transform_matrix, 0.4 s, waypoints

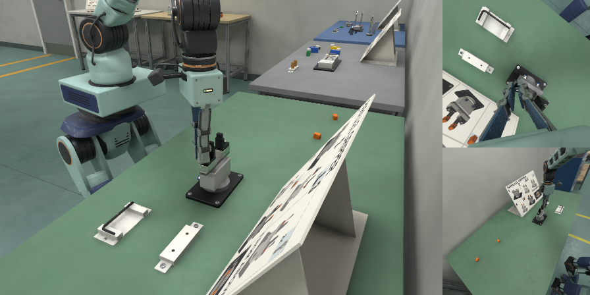R 530 -150 121, -1 0 -100, -85 53 0, 9. Base. Camera 919 -599 455, -53 70 -48, 80 60 0
matrix: -0.530 -0.848 -0.008 0.530 -0.848 0.530 -0.005 -0.150 0.008 0.004 -1.000 0.121; gripper: 0.009
base: 0.000 0.000 0.000

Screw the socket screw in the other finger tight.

matrix: -0.271 -0.962 -0.009 0.533 -0.962 0.271 -0.008 -0.150 0.010 0.006 -1.000 0.122; gripper: 0.015
